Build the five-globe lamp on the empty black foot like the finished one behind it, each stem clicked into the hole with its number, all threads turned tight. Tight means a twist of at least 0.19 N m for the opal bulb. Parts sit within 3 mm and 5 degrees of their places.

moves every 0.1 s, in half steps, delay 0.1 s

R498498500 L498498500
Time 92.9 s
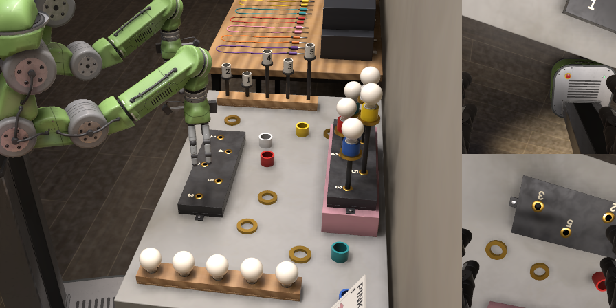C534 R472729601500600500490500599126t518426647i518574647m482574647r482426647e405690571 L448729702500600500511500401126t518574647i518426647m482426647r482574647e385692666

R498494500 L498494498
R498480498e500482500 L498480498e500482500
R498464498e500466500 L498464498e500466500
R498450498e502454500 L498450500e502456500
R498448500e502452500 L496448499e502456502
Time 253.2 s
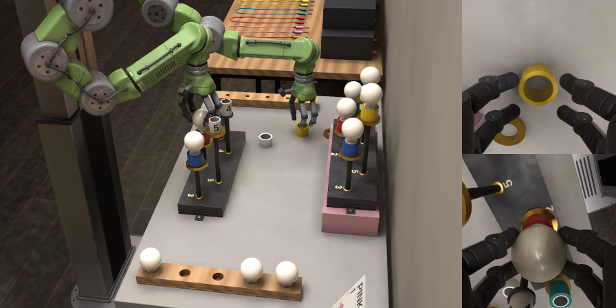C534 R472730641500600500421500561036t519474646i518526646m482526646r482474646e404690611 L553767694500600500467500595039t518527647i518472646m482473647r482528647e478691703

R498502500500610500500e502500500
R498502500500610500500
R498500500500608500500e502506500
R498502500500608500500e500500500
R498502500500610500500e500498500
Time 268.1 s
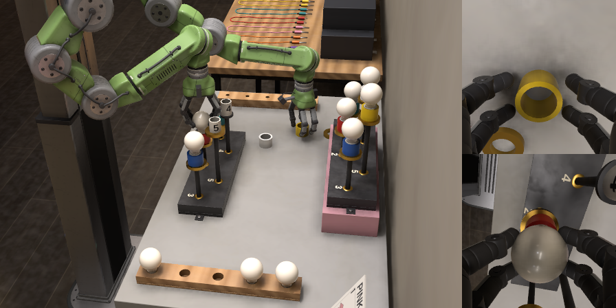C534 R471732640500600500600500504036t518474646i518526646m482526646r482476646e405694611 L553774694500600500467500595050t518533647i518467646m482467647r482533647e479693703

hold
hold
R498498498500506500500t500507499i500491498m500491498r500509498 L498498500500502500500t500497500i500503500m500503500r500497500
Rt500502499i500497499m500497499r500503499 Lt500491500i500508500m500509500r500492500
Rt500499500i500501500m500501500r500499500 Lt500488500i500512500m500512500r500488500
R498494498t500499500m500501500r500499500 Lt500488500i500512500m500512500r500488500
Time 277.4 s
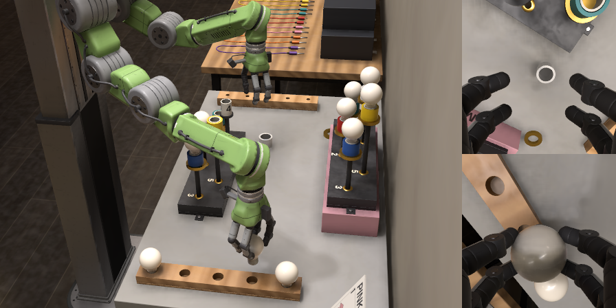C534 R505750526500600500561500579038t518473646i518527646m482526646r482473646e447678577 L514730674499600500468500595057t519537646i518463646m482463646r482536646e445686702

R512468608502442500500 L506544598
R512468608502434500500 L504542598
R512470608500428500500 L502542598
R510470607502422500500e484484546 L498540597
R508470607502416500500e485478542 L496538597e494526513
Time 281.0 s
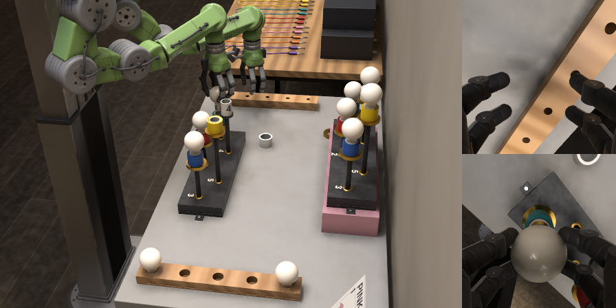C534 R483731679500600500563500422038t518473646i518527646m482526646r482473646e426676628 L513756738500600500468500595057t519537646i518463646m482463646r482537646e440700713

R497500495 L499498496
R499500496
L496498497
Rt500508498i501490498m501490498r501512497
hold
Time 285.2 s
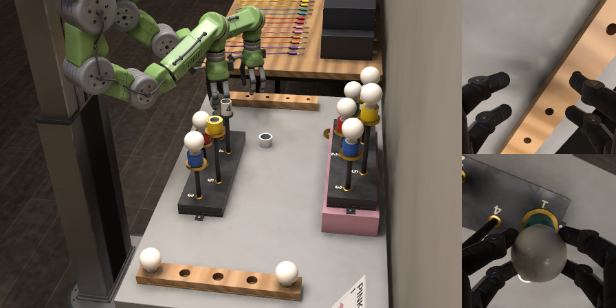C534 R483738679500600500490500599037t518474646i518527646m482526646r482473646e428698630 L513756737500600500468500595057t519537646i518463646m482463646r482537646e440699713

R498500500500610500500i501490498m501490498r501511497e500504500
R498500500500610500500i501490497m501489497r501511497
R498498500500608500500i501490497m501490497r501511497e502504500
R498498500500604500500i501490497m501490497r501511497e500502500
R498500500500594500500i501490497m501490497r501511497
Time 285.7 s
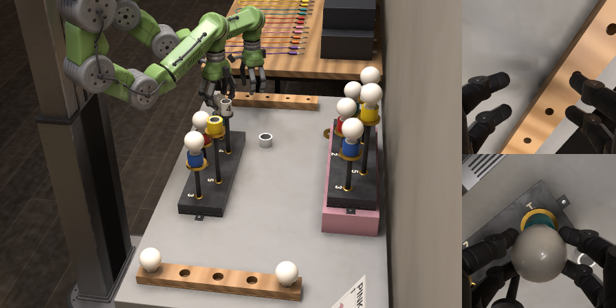C534 R483738679500600500579500561037t518474646i518527646m482526646r482473646e429699630 L513756737499600500468500595057t519537646i518463646m482463646r482537646e440700713

R498498498500574500500i501490498m501490498r501511497
R496498497500552500500i501490498m501490498r501511497
R498498500500526498500i501490498m501490498r501511497
Ri501490497m501489497r501511497
Ri501490497m501489497r501511497
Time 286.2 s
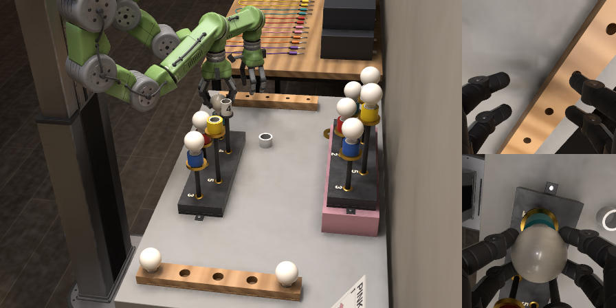C534 R483738679500600500600500506037t518474646i518527646m482527646r482473646e429701631 L513756738499600500468500595057t519537646i518463646m482463646r482537646e440700713

Ri501490497m501489497r501511497
Rt500504499i501494499m501494499r501507499
R498498500500500500500t500501500i500499500m500499500r500501500
Rt500499500i500501500m500501500r500499500
Rt500499500i500502500m500502500r500499500
Rt500498500i500502500m500502500r500498500
Rt500498500i500502500m500502500
R496500497500490500500r500498500
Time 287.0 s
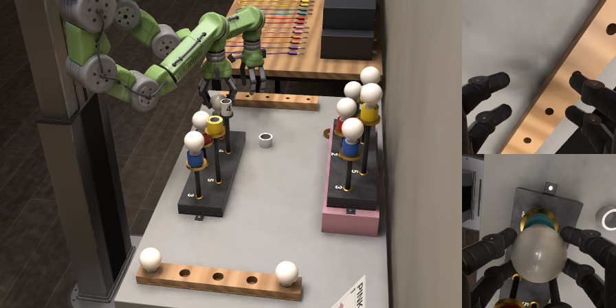C534 R483738679500600500600500506042t518471646i518529647m482529646r482471646e429700631 L513756737500600500468500595057t519537646i518463646m482463646r482537646e440700713

R496500497500462500500
R498500498500432500500i500501500
R498498498500408500500t500499500i500501500m500501500
R498498498500394500500
R498498500500388500500i500501500r500499500
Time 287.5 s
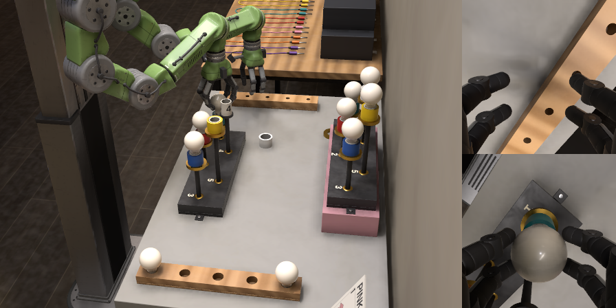C534 R483738679500600500581500558045t518470646i518531647m482530646r482469646e428699630 L513756737500600500468500595057t519537646i518463646m482463646r482537646e440700713

R496500499500386500500m500501500
R498500500500386500500t500499500
R498500498500386500500
R498498498502386500500
R496498497500386500500
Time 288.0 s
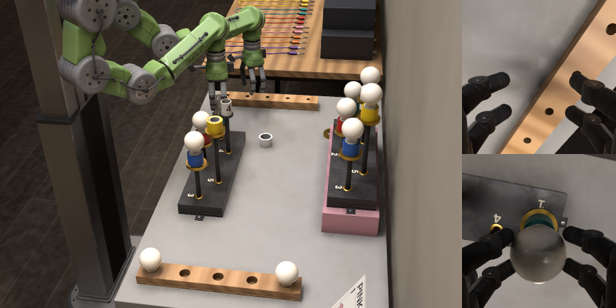C534 R483738679500600500488500599047t518469646i518531647m482531646r482469646e428695630 L513756737500600500468500595057t519537646i518463646m482463646r482537646e440700713

R496498497500388500500
R498500500500388500500
R498500500500386500500
R498498498500386500500
R498498498502388500500
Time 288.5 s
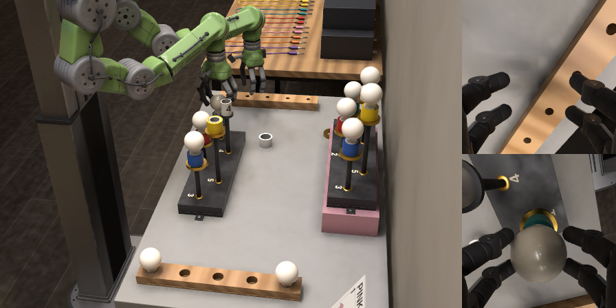C534 R483738679499600499407500537047t518469646i518531647m482531646r482469646e427690629 L513756737500600500468500595057t519537646i518463646m482463646r482537646e440700713

R496498499502388500500
R496498499500386498500
R498498498500386498500
R498500498500386500500
R498500498500388500500
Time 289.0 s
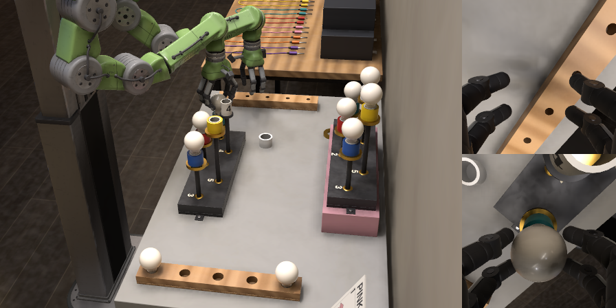C534 R483738679500600500423500436047t518469646i518531647m482531646r482469646e426686628 L513756737500600500468500595057t519537646i518463646m482463646r482537646e440700713

R496500499500388500500e496476497 Le500502500
R496498499502386500500
R498498500502386500500e498494498
R498500498500388498500
R498498498500390498500e500500500
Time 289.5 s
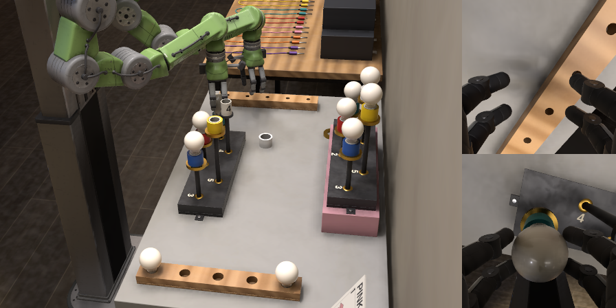C534 R483738679500600500518500402047t518469646i518531647m482531646r482469646e426682628 L513756737500600500468500595057t519537646i518463646m482463646r482537646e440701713

R498498498500402500500
R498498498500424500500e502508500 Le500498500
R498498500500448500500
R498498500500474500500
hold
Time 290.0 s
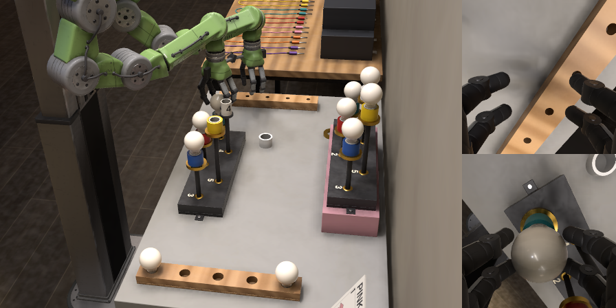C534 R483738679500600500578500438047t518469646i518531647m482531646r482469646e426682628 L513756737500600500468500595057t519537646i518463646m482463646r482537646e440701713

R496500497
hold
Rt500504500i500496500m500496500r500504500
Ri500495500
Rt500504500i500495500m500495500r500505500
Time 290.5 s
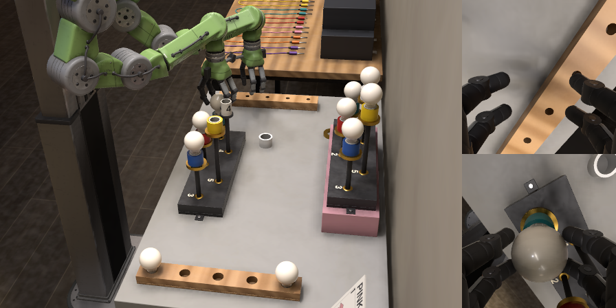C534 R483738679500600500579500438044t518470646i518530647m482530646r482470646e426682628 L513756737500600500468500595057t519537646i518463646m482463646r482537646e440701713

Rt500504500i500501500m500495500r500505500
Rt500502500i500496499m500496499r500504499
Rt500505499i500490498m500492498r500509498
R498498498500510500500t500508498i500484496m500486496r500513496
R498498500500538500500t500507498i500487497m500489497r500511497
R498498500500568500500t500505499i500491498m500492498r500508498
R498498500500592500500
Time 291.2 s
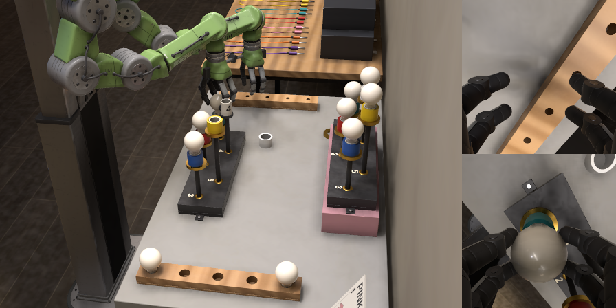C534 R483738679500600500571500429039t518473646i518528646m482527646r482473646e426683628 L513756737500600500468500595057t519537646i518463646m482463646r482537646e440701713

R498498500500608498500t500506499i500490498m500491498r500510498
R498498500500614498500t500507498i500488497m500489497r500511497
R498498500500614500500t500508498i500487497m500488497r500513497
R498498498500614500500
R498498498500614500500i500487496r500512497
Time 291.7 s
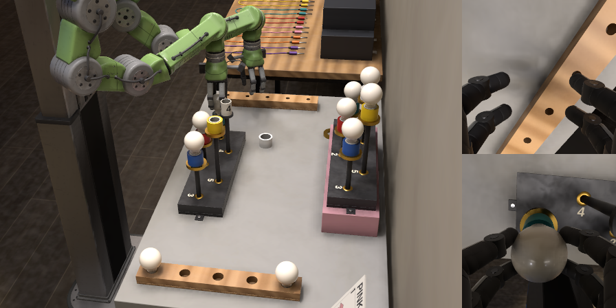C534 R483738679500600500481500402039t518473646i518528647m482527646r482473646e426687629 L513756737500600500468500595057t519537646i518463646m482463646r482537646e440701713

R498498500500614500500
R498498500500614500500
R496498497500614500500
R498498498500614500500
R498498500500614500500
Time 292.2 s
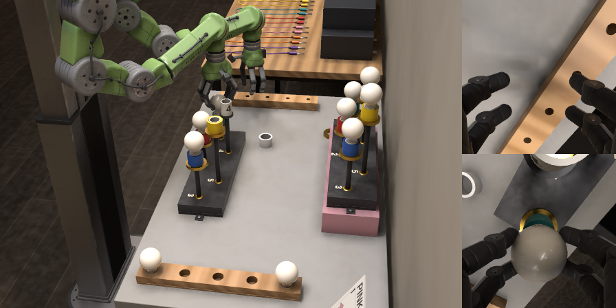C534 R483738679500600500405500470038t518473646i518527646m482527646r482473646e427693629 L513756737500600500468500595057t519537646i518463646m482463646r482537646e440701713

R498498500500614500500
R496498497500614500500
R498498498500614500500
R498498500500614500500
R496498499500614500500
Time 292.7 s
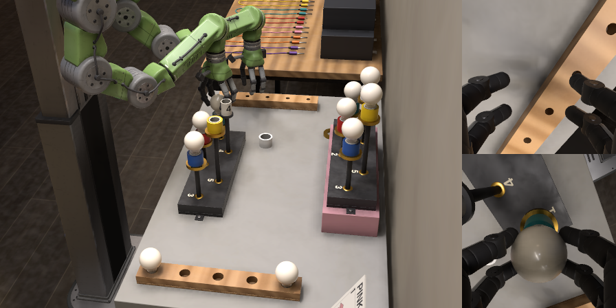C534 R483738679500600500421500561038t518473646i518527646m482527646r482473646e428698630 L513756737500600500468500595057t519537646i518463646m482463646r482537646e440701713

R496498499500614500500e502502502
R498498500500614502500
R496498497502614500500e504500501
R496498497502614500500e500500498
R496498499500614500500e502498500
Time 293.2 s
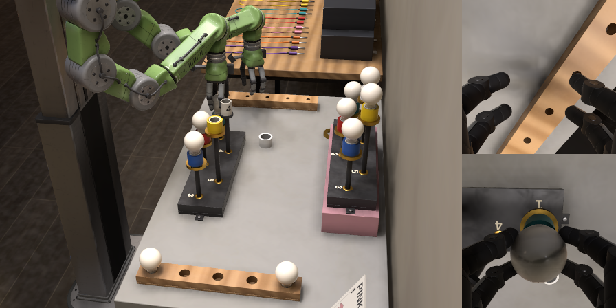C534 R483739679500600500526500597038t518473646i518527646m482527646r482473646e429700630 L513756737499600500468500595057t519537646i518463646m482463646r482537646e440700713

R496498499500612500500e502500500
R496498499500610500500e502500500
R496498499500600500500
R498498500500578498500
R498496500500552498500
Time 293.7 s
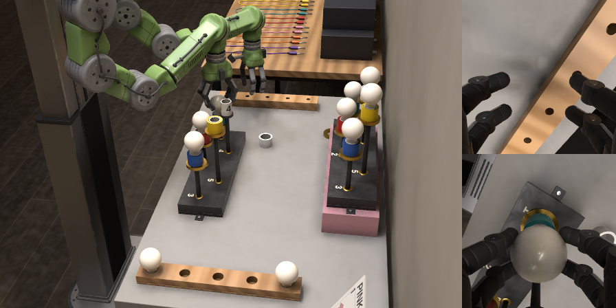C534 R483739679500600500596500528038t518473646i518527646m482527646r482473646e429700630 L513756737500600500468500595057t519537646i518463646m482463646r482537646e440700713

R496496499500526500500
Rt500507498i500490498m500491498r500510497
Rt500508498i500488497m500489497r500512497
Ri500487497m500488497
Rt500505498i500492498m500493498r500508498
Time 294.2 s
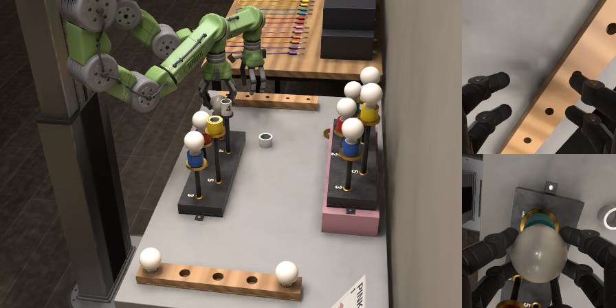C534 R483739679500600500600500504038t519473646i518528646m482527646r482473646e429701631 L513756737499600500468500595057t519537646i518463646m482463646r482537646e440700713

Rt500501500i500499500m500499500r500501500
Rt500499500i500501500m500501500r500499500
Rt500498500i500501500m500501500r500498500
Rt500498500i500501500m500502500r500498500
Rt500497500i500502500m500502500r500498500
R498500498500488500500t500498500
R498500498500462500500
R498500498500432500500
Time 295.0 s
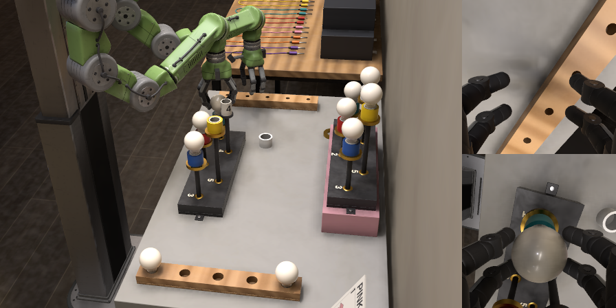C534 R483739679500600500599500512046t519469646i518531647m482530647r482470647e429701631 L513756738500600500468500595057t519537646i518463646m482463646r482537646e440700713

R498500498500406500500
R498498498500392500500r500499500
R496498497502386500500m500501500
R496498499502386500500
R498500500500386500500t500499500
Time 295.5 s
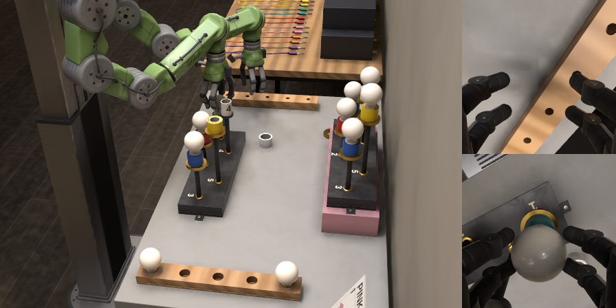C534 R483739679499600500550500587046t519469646i518531647m482531647r482469647e428698630 L513756737500600500468500595057t519537646i518463646m482463646r482537646e440700713

R498500500500386498500
R498500498500388500500
R498498498500400500500
R498498498500422500500
R498498498500446498500
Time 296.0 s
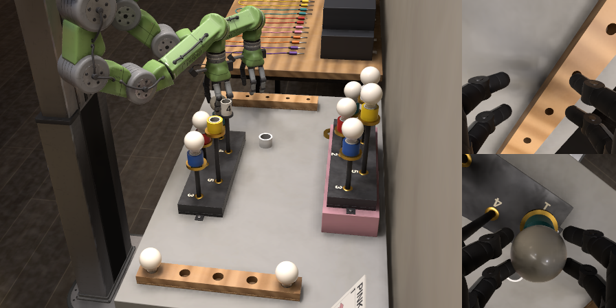C534 R483739679499600500454500589047t519468646i518531647m482531647r482469647e428694629 L513756737500600500468500595057t519537646i518463646m482463646r482537646e440700713

R498498500500474500500
R496500499500494500500
hold
hold
Rt500504500i500495500m500496500r500505500
Rt500505500m500495500
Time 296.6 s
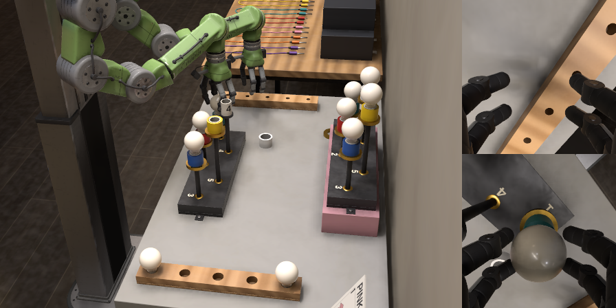C534 R483739679500600500439500580047t519468646i518531647m482531647r482469647e427693629 L513756737500600500468500595057t519537646i518463646m482463646r482537646e440700713

Ri500495500m500495500r500505500
Rt500505500i500495500m500495500r500505500
Rt500501500i500498500m500498500r500502500
R498498498500504500500t500504499i500493498m500493498r500507498
R498498498500524500500t500508497i500488496m500488496r500512496e498490498 Le500502500
R498498500500550500500t500509497i500486496m500486496r500514496
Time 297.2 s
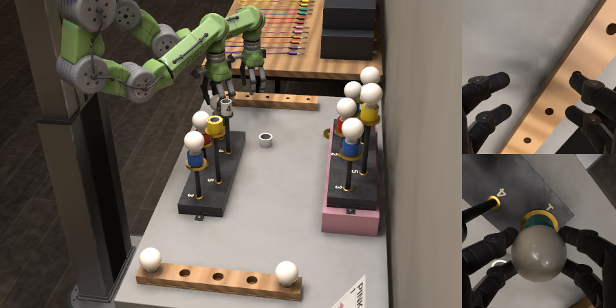C534 R483739679500600500442500582037t519473647i518526647m482526647r482474647e427693629 L513756737500600500468500595057t519537646i518463646m482463646r482537646e440700713

R498498500500574500500
R498498498500588498500m500488497
R496498497500596498500
R498496500500598500500
R498498500502596500500
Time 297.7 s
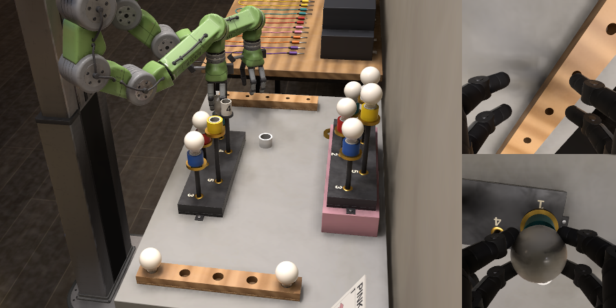C534 R483739679500600500514500599035t519474646i518525646m482525646r482474646e427695629 L513756737500600500468500595057t519537646i518463646m482463646r482537646e440700713

R498498498500596500500
R496498497500592500500
R496498499500584500500
R496498499500566500500
R498496498500548500500
